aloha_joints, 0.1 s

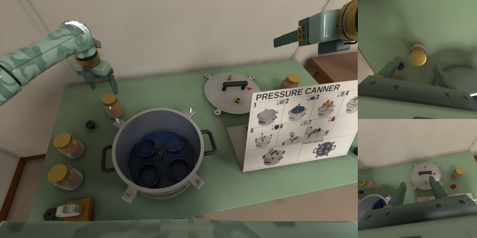R joints 70 66 -47 127 89 -90 -112, 514 -272 392, 71 18 -69, 24 -97 0, 60. L joints 76 34 -74 63 106 -104 -135, 587 287 150, 0 0 -100, -25 -97 0, 86. Torso joints 354. Base. Head 0 56. Camera 132 0 618, 56 0 -83, 0 -100 0
[1.322, 0.593, -1.288, 1.099, 1.844, -1.819, -2.349, 0.78, 1.224, 1.157, -0.815, 2.215, 1.555, -1.579, -1.956, 0.55, 0.354, 0.000, 0.000, 0.000, 0.000, 0.978]

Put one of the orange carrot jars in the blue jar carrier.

[1.285, 0.587, -1.286, 1.086, 1.804, -1.772, -2.385, 0.70, 1.224, 1.156, -0.815, 2.215, 1.555, -1.580, -1.956, 0.55, 0.354, 0.000, 0.000, 0.000, 0.000, 0.979]
